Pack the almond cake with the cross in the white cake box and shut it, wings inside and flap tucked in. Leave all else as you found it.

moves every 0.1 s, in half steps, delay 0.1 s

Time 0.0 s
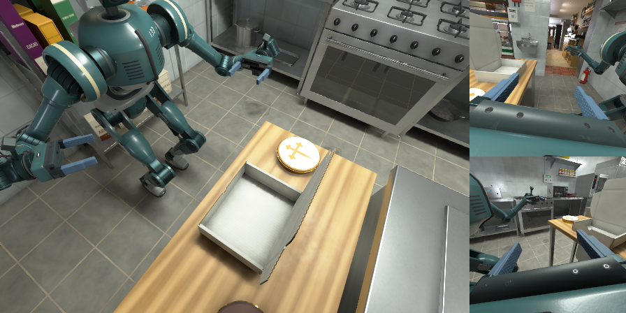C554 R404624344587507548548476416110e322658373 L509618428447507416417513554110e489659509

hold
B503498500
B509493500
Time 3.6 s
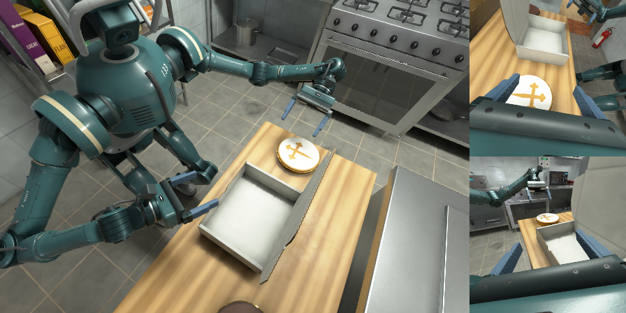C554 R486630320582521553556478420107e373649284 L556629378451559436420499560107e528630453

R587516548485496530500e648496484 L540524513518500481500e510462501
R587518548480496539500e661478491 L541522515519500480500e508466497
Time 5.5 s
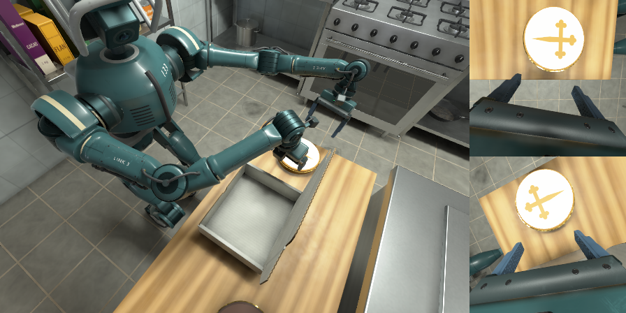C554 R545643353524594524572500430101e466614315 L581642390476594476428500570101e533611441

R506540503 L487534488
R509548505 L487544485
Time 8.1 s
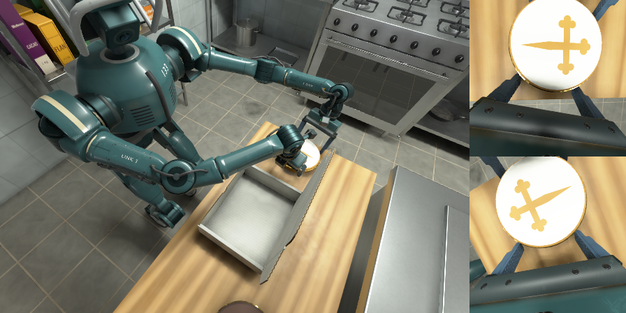C554 R551659357523594524571500430101e468619322 L575657384477594476428500570102e531621444

R473442477501494499500 L463440470497496500500
R467440468501492499500 L454440464497494500500e503478506
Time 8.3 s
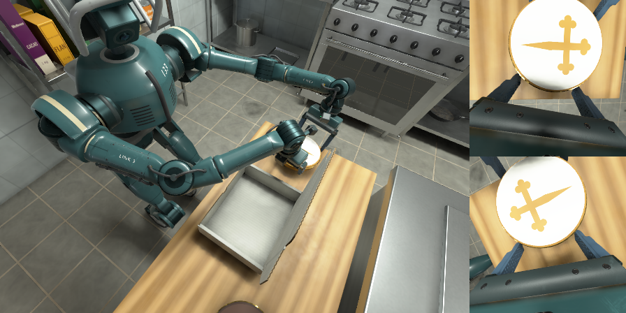C554 R549653355523594524572500431102e467617319 L572652382477594476428500569102e532619444

R462444461501492499500 L448444459497494500500e504474501
R458452454503492497500 L447452452499494501500e501476496
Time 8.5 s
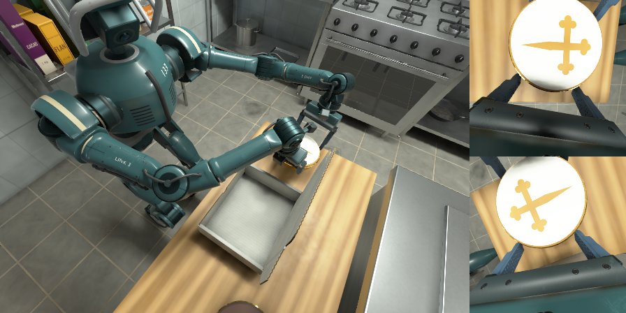C554 R545647351522594524574500433102e465616314 L568646379478594475426500567102e532617445

R455464443501494499500 L442464439497494503500e502478483
R450474433501494499500 L438472429497496503500
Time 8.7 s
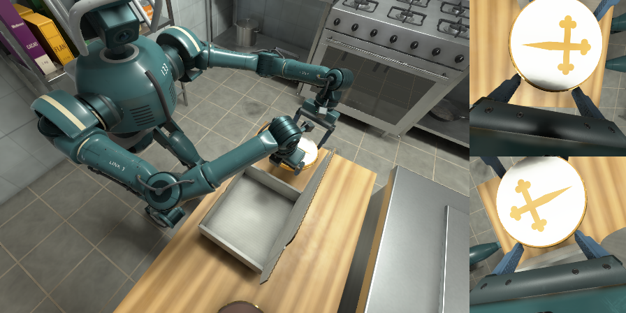C554 R540642346522594525576500435102e462615308 L562641374479594475424500565102e532615444

R452486429501494499500 L439484425497496500500
R452494426501496499500 L439492422
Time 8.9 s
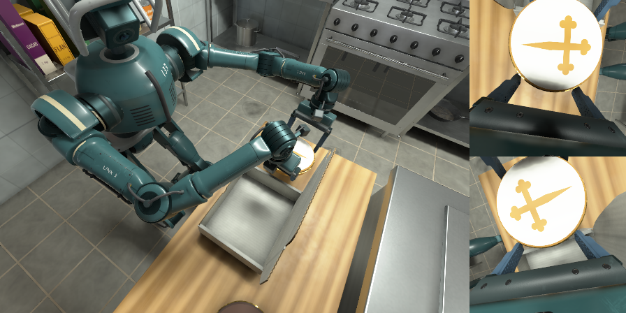C554 R535639339521594526577500437102e458615301 L556638367479594474422500563102e533613441

R453496425501496499500 L439494419499498501500
R452496423501496499500 L439494419499498501500
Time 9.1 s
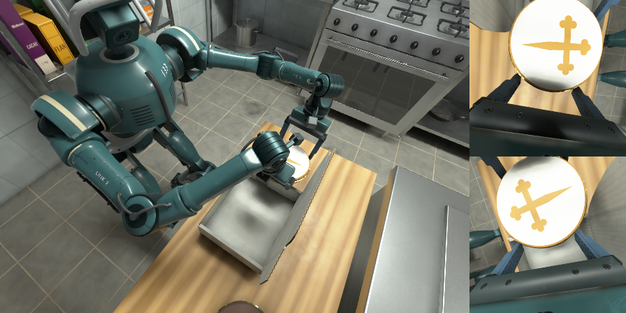C554 R529639331521594526579500438102e453617295 L550637359480594474421500561102e532613437

R452496423501496499500e448516456 L439494419497498500500
R452496426501496499500 L440496421496498502500
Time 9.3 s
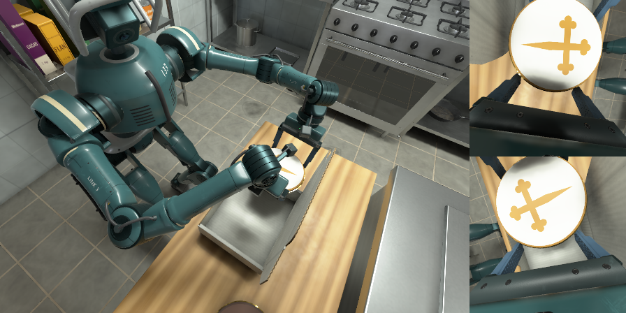C554 R524639322521594527580500440102e447618289 L544637351480594474420500560102e532612431

R453496425500496500500 L440496421496498502500
R453496427500496500500e447494463 L440494423497498500500
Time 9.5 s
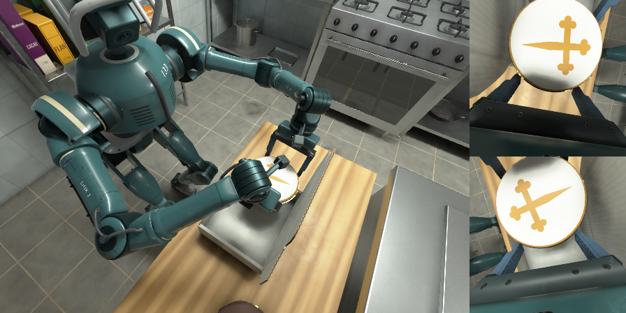C554 R518639313520594527581500441102e441619284 L538637343480594473419500559102e531612424

R459496436e445486464 L445494430
R468496447501498499500e458488474 L454494442499500501500
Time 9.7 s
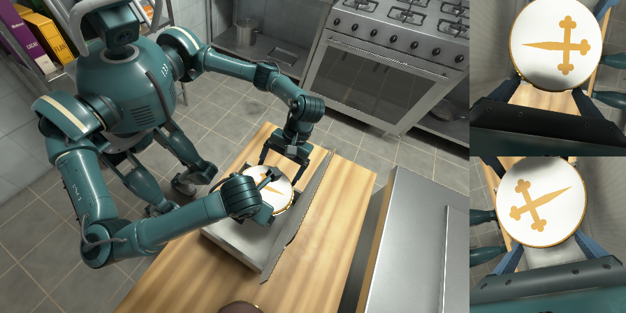C554 R513638305519594527582500442102e435619280 L532637335481594473418500557102e529611418

R484496471e477492486 L471496464
Re493498496
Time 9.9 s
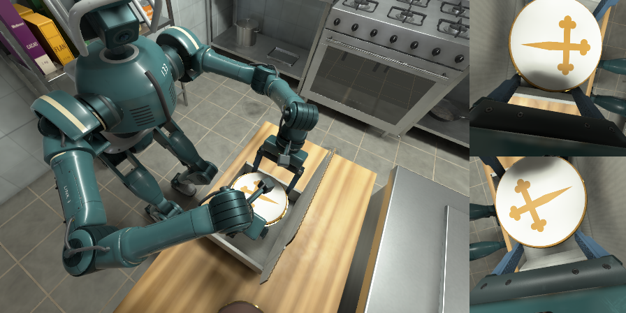C554 R508638299519594527582500443102e431617277 L528636329481594473417500556102e527611412

hold
hold
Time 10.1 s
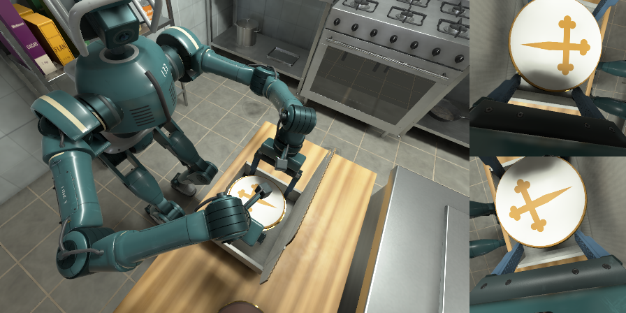C554 R508638297519594528582500443102e430617277 L527637327481594473417500556102e526610411

R503500503 L494500494
R506518503 L497518494497500500500
